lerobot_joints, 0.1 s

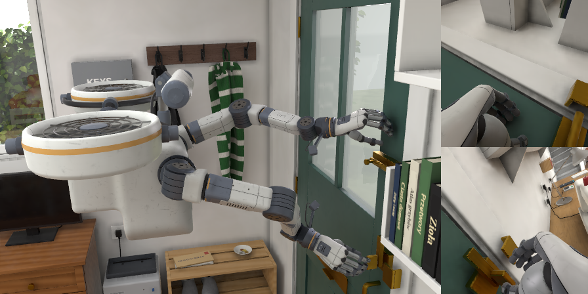R joints 78 17 -126 77 -160 90 28, 591 -182 1127, 91 -1 -41, -1 -100 2, 32, tips 15 23 124, 21 70 125, 4 70 125, -12 71 122, -27 73 109. L joints 111 3 -109 64 -6 -24 96, 655 -149 1492, 86 -28 -43, -20 59 -78, 32, tips 15 -24 124, 21 -70 125, 4 -71 125, -12 -68 121, -27 -73 109. Torso joints 829. Camera 2 -1208 1821, 16 95 -28, 98 -17 -4
{"right_j1.pos": 77.7, "right_j2.pos": 16.6, "right_j3.pos": -126.4, "right_j4.pos": 77.4, "right_j5.pos": -160.1, "right_j6.pos": 89.9, "right_j7.pos": 27.8, "right_grip.pos": 34, "right_thumb_x.pos": 14.5, "right_thumb_y.pos": 23.0, "right_thumb_z.pos": 124.5, "right_index_x.pos": 21.0, "right_index_y.pos": 70.1, "right_index_z.pos": 125.4, "right_middle_x.pos": 4.1, "right_middle_y.pos": 70.3, "right_middle_z.pos": 125.1, "right_ring_x.pos": -12.4, "right_ring_y.pos": 70.7, "right_ring_z.pos": 121.8, "right_little_x.pos": -27.2, "right_little_y.pos": 72.8, "right_little_z.pos": 109.2, "left_j1.pos": 110.6, "left_j2.pos": 3.1, "left_j3.pos": -109.4, "left_j4.pos": 63.6, "left_j5.pos": -6.4, "left_j6.pos": -24.0, "left_j7.pos": 95.8, "left_grip.pos": 33, "left_thumb_x.pos": 15.3, "left_thumb_y.pos": -23.6, "left_thumb_z.pos": 124.2, "left_index_x.pos": 21.0, "left_index_y.pos": -69.9, "left_index_z.pos": 125.2, "left_middle_x.pos": 4.1, "left_middle_y.pos": -70.8, "left_middle_z.pos": 125.4, "left_ring_x.pos": -12.1, "left_ring_y.pos": -68.1, "left_ring_z.pos": 121.1, "left_little_x.pos": -27.2, "left_little_y.pos": -72.8, "left_little_z.pos": 109.2, "t1.pos": 829.2}

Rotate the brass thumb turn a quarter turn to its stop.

{"right_j1.pos": 77.4, "right_j2.pos": 16.2, "right_j3.pos": -126.4, "right_j4.pos": 76.2, "right_j5.pos": -160.0, "right_j6.pos": 89.1, "right_j7.pos": 27.5, "right_grip.pos": 33, "right_thumb_x.pos": 14.6, "right_thumb_y.pos": 22.8, "right_thumb_z.pos": 124.5, "right_index_x.pos": 21.0, "right_index_y.pos": 70.2, "right_index_z.pos": 125.0, "right_middle_x.pos": 4.1, "right_middle_y.pos": 70.0, "right_middle_z.pos": 125.7, "right_ring_x.pos": -12.5, "right_ring_y.pos": 71.3, "right_ring_z.pos": 121.8, "right_little_x.pos": -27.1, "right_little_y.pos": 72.6, "right_little_z.pos": 109.2, "left_j1.pos": 110.0, "left_j2.pos": 2.1, "left_j3.pos": -109.5, "left_j4.pos": 60.1, "left_j5.pos": -6.1, "left_j6.pos": -21.6, "left_j7.pos": 96.0, "left_grip.pos": 34, "left_thumb_x.pos": 15.4, "left_thumb_y.pos": -23.6, "left_thumb_z.pos": 124.2, "left_index_x.pos": 20.9, "left_index_y.pos": -70.1, "left_index_z.pos": 125.2, "left_middle_x.pos": 4.3, "left_middle_y.pos": -71.5, "left_middle_z.pos": 125.2, "left_ring_x.pos": -15.1, "left_ring_y.pos": -86.9, "left_ring_z.pos": 124.0, "left_little_x.pos": -27.1, "left_little_y.pos": -72.7, "left_little_z.pos": 109.2, "t1.pos": 829.3}
